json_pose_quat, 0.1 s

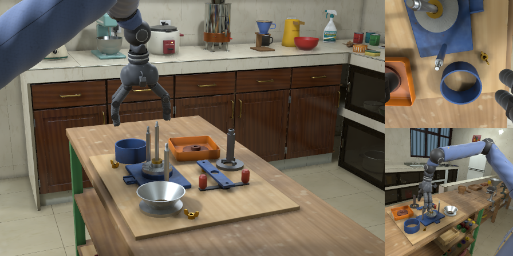R 699 51 182, 8 13 -99, -96 27 -4, 131, tips 0 -78 176, 15 76 178, -15 75 178. Base. Camera 207 -1338 616, 41 86 -30, 90 -43 2
{"arm": {"position": [0.699, 0.051, 0.182], "rotation": [0.073, -0.603, 0.794, 0.029], "gripper": 0.131, "thumb": [0.000, -0.078, 0.176], "index": [0.015, 0.076, 0.178], "middle": [-0.015, 0.075, 0.178]}, "base": [0.000, 0.000, 0.000]}

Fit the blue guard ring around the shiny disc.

{"arm": {"position": [0.692, 0.093, 0.156], "rotation": [0.108, -0.561, 0.819, 0.053], "gripper": 0.130, "middle": [-0.015, 0.076, 0.178]}}
